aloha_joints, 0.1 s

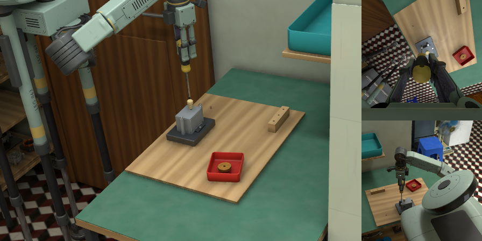R joints 54 111 -60 108 -59 110 1, 612 40 268, 0 0 -100, 90 -44 0, 31. Torso joints 611. Base. Camera 1503 -1283 1008, -49 70 -52, 85 52 -11
[0.941, 1.936, -1.039, 1.884, -1.031, 1.920, 0.023, 0.26, 0.611, 0.000, 0.000, 0.000]

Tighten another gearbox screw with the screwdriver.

[0.940, 1.930, -1.031, 1.887, -1.032, 1.927, -0.511, 0.00, 0.610, 0.000, 0.000, 0.000]
